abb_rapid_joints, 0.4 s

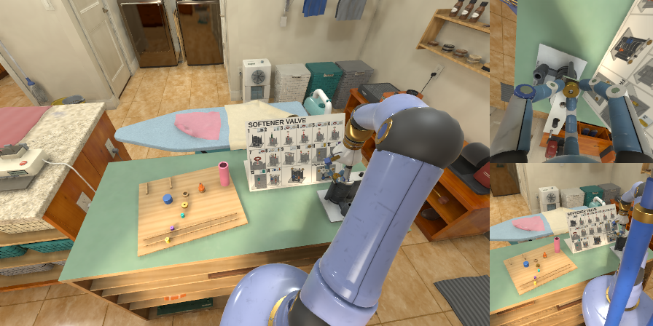R joints 42 31 14 92 -8 58 -17, 477 -262 161, 0 0 -100, 99 -16 0, 25, tips 0 -21 145, 19 11 145, -16 9 146. Torso joints 575. Base. Camera 20 140 750, 69 -9 -72, -13 -99 0
MoveAbsJ [42.2,31.0,13.8,92.3,-8.3,57.9,-16.9], vmax, fine, tool0;
g_MoveTo 24.8;
Set_thumb [0.0,-20.6,145.4];
Set_index [18.7,11.3,145.3];
Set_middle [-16.3,9.2,145.7];
Set_torso [574.5];
Set_base [0.0,0.0,0.0];

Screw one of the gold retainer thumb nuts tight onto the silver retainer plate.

MoveAbsJ [49.7,32.5,24.9,92.2,-15.3,59.0,-64.7], vmax, fine, tool0;
g_MoveTo 9.5;
Set_thumb [0.0,-20.3,145.3];
Set_index [18.2,11.6,145.1];
Set_middle [-8.1,8.3,142.5];
Set_base [0.0,0.1,0.0];
